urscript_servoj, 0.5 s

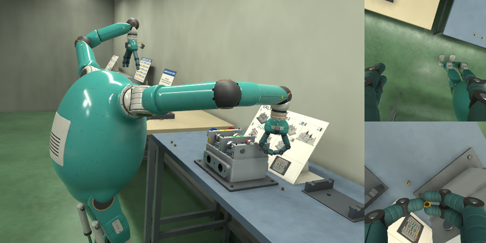R joints 86 95 -79 82 104 -85 -124, 444 -532 1007, 0 0 -100, -63 77 0, 0, tips 0 -10 129, 12 5 130, -12 6 130. L joints 168 99 -128 94 -61 113 -66, 337 430 1255, 0 0 -100, 0 -100 0, 126, tips 0 75 145, 12 -74 147, -12 -74 147. Torso joints 476. Base. Camera -558 -1203 1400, 61 76 -24, 79 -61 7
servoj([1.4991, 1.6575, -1.3825, 1.4297, 1.8219, -1.4892, -2.1565]) # right
rq_move(255) # right
set_thumb([0.000, -0.010, 0.129]) # right
set_index([0.012, 0.005, 0.130]) # right
set_middle([-0.012, 0.006, 0.130]) # right
servoj([2.9356, 1.7199, -2.2392, 1.6442, -1.0560, 1.9767, -1.1605]) # left
rq_move(0) # left
set_thumb([0.000, 0.075, 0.145]) # left
set_index([0.012, -0.074, 0.147]) # left
set_middle([-0.012, -0.074, 0.147]) # left
set_torso([0.476])
set_base([0.000, 0.000, 0.0000])

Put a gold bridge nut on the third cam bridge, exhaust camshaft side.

servoj([1.5810, 1.5395, -1.2823, 1.3792, 1.7857, -1.6444, -2.7193]) # right
set_thumb([0.000, -0.009, 0.127]) # right
set_index([0.012, 0.004, 0.129]) # right
set_middle([-0.012, 0.004, 0.130]) # right
set_base([0.000, 0.000, -0.0001])
